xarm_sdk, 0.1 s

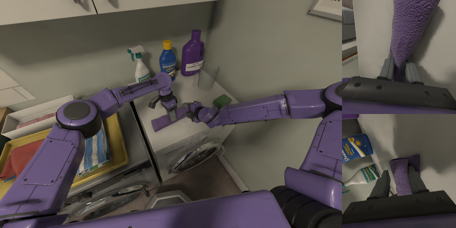R 555 -156 38, 76 30 -58, -54 -21 -81, 44. L 522 -72 19, -26 -18 -95, 89 35 -31, 25. Base. Head -8 52. Camera 124 -10 565, 61 -9 -79, -14 -99 0
right.set_servo_cartesian([554.8, -156.5, 38.3, -125.6, 0.2, -68.6])
right.set_gripper_position(396)
left.set_servo_cartesian([522.1, -72.1, 19.5, -161.8, 3.9, 112.6])
left.set_gripper_position(230)
base.move(0.0, 0.0, 0.0)
head.move(-8.0, 52.1)

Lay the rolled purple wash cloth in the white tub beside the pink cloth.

right.set_servo_cartesian([563.2, -176.9, 39.2, -126.3, 0.0, -68.6])
left.set_servo_cartesian([522.3, -72.0, 17.5, -161.7, 3.9, 112.6])
left.set_gripper_position(215)
head.move(-7.9, 52.1)
